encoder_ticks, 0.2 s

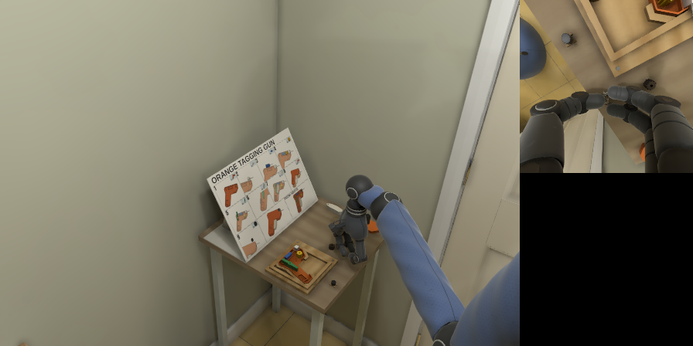R joints 10 3 60 94 -36 -103 26, 483 -702 34, 0 0 -100, 64 -77 0, 2, tips 0 -14 159, 15 11 160, -15 11 160. Torso joints 931. Base. Camera 372 378 1056, 30 -78 -56, -94 -35 -1
2164,2077,2730,3112,1635,879,2349,2,0,-14,159,15,11,160,-15,11,160,931,0,0,2048

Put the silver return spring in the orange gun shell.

2174,2074,2718,3123,1657,856,2377,0,0,-13,158,15,9,159,-15,10,160,931,0,0,2048
